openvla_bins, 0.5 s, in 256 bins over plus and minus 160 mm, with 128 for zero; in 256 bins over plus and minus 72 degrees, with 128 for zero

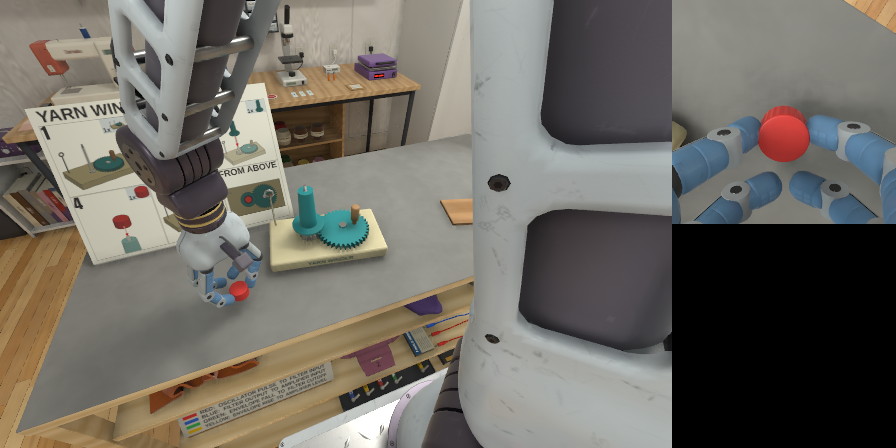R -178 102 470, 0 73 69, -65 52 -56, 24, tips 19 -19 147, 18 21 147, -18 11 143, -18 -9 143. Camera 451, 0 -72 -69

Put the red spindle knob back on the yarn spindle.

141 102 125 128 115 116 18 128 127 128 128 129 129 128 129 129 128 127 129
